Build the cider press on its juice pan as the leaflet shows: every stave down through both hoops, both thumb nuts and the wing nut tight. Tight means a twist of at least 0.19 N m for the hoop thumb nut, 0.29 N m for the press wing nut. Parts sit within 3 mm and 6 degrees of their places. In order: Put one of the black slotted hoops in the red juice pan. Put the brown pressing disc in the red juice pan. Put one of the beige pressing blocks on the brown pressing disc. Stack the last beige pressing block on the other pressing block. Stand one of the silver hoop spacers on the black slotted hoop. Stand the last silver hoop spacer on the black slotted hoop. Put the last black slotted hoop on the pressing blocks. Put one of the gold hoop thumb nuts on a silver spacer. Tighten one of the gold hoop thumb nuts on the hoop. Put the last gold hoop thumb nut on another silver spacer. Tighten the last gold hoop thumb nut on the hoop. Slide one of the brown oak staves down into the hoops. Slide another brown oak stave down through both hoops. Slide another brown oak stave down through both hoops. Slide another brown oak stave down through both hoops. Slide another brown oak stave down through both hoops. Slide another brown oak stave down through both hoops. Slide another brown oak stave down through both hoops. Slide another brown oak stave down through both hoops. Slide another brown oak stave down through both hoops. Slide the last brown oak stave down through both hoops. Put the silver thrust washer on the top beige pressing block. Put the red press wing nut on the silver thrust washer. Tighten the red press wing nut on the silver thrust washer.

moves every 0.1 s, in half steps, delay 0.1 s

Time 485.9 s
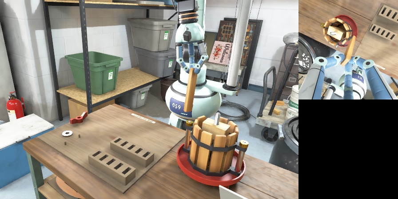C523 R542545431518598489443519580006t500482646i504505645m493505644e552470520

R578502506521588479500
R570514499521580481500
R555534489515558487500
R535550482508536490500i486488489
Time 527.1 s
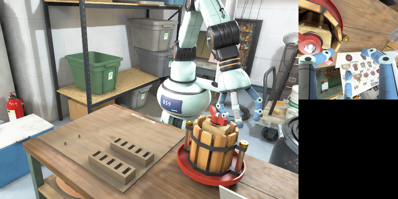C523 R567572392526590465553457427074t500455647i539522647m461522646e549491497

R429502529498490500500
R443504559498492500500
R478500577500492500500t500498500
R508500582500492500500
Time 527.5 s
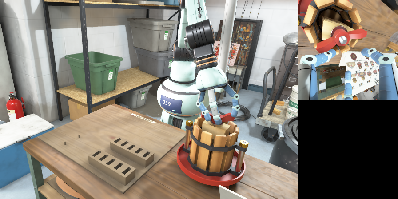C523 R555573403528590466558456431072t500457647i539522647m461522646e543485505

R527500563500492500500
R530500538502494500500t500498500
R508502508t500498500
R487502489504500502500
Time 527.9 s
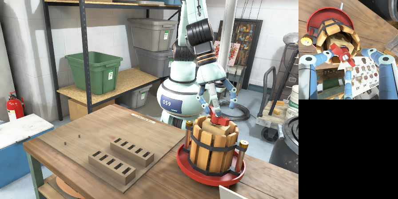C523 R560572412529590467560456434074t500455646i539522647m461522646e545480511

R489506485514500509500
R501508488523500519500t500501500
R506514490529500525500t500501500
R506514492529500525500
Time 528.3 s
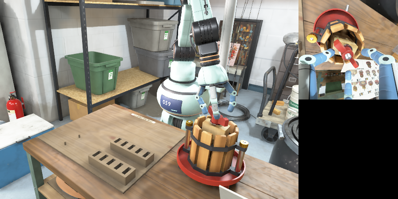C523 R558575409518596481565474429074t500455646i539522647m461522646e547486503

R504514494529500525500
R502512496527500523500
R502508496517500515500
hold
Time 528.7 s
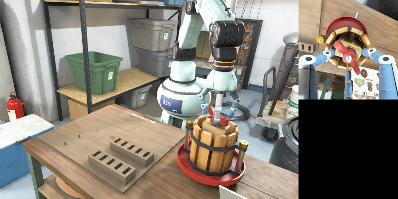C523 R558577409502600499567497426074t500455646i539522647m461522646e552495494

R500500502
hold
R500502500t500505496i495497494m506496493
R502508500t500510492i489494487m511493486
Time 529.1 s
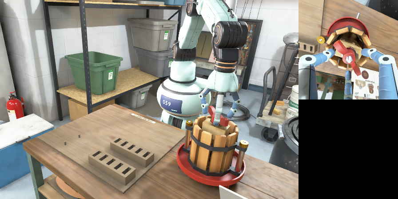C523 R558577409502600499567498426070t500457646i537521646m463521645e552495494

R502512502500498500500t500512488i490494487m511494488
R502514504500496500500t500511490i491495492m509495493
R502514502t500507494i491495497m509495498
R502514502500498500500t500504498i491495499m510494499
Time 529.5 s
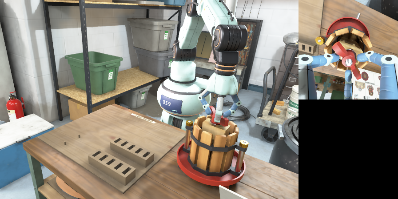C523 R559580410502600499568498427043t500470634i526515633m475514633e552495494

R502514502500498500500t500503499i495497499m505497499
R502514502500496502500t500505500i500500499m504498500
R502514504t500506500m500501500
R502510504t500505500i501500500
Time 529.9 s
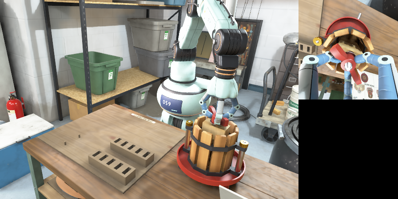C523 R559583410501600499570498429032t500475633i521512632m480510633e552495494

Rt500501498i495497498m505498497
Rt500505496i488493493m513493492
R502502500t500510493i482490488m519490487
Rt500511494m519490487
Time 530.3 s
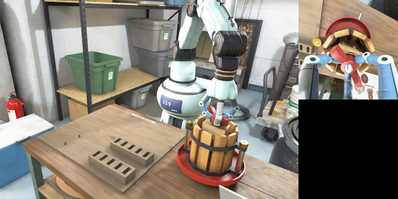C523 R559584410501600499570498429029t500477632i520511631m480510632e552495494

Ri483492490m519491488
R500498502500506500500
R500500502500540500500
R502500502500576500500
R502500502500592500500
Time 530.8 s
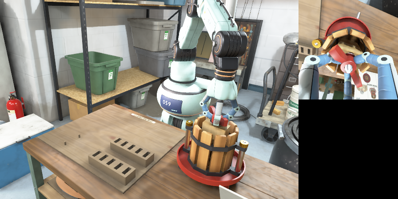C523 R559584410501600499555498416028t500478632i520511631m481510632e552495494

R502500502500596500500
R502500502500596502500
R502500502500594502500
R502500500500596500500
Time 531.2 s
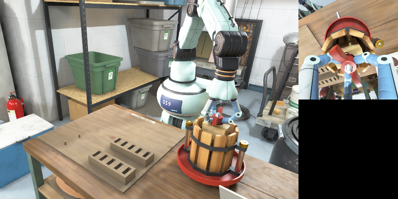C523 R559584410500600498495498400028t500478632i520511631m481510632e553495494

R502500500500590500500
R502500500500556500500i482493489m519491487
hold
hold
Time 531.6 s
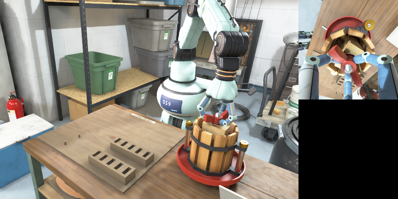C523 R559584410499600499440498420028t500478632i520511631m481510632e553495494

hold
R502500500500536502500
R502500500500564502500i481494489
R502500500500546500500
